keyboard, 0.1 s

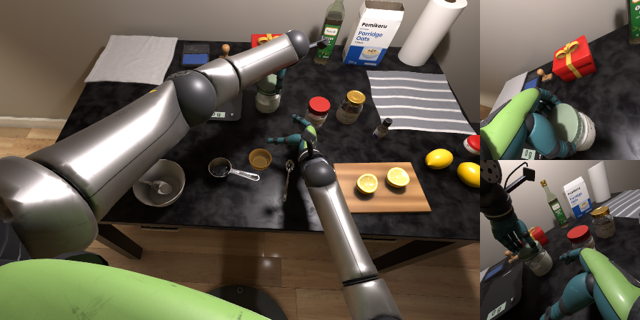R 131 608 488, -64 44 63, 70 0 71, 96, tips 15 -12 123, 23 106 124, 6 106 125, -10 40 66, -22 39 60. L 102 577 663, 0 100 0, 39 0 -92, 73, tips 15 -4 125, 21 -91 126, 4 -93 125, -12 -88 121, -27 -89 109. Camera 687, 0 85 53, 100 0 0

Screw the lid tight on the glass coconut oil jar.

L> a1 x15
